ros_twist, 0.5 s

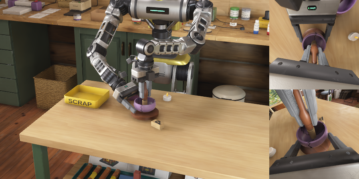R 572 51 36, 36 83 -43, 92 -40 0, 92. L 578 71 98, 0 1 -100, -79 61 0, 25. Camera 2099 496 815, -87 -27 -40, -30 96 0

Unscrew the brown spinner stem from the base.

right_twist: {linear: {x: 0.000, y: 0.000, z: 0.000}, angular: {x: 0.00, y: 0.00, z: 0.00}}
right_gripper: {position: 0.092}
left_twist: {linear: {x: 0.001, y: -0.001, z: 0.001}, angular: {x: 0.01, y: -0.01, z: 2.25}}
left_gripper: {position: 0.000}
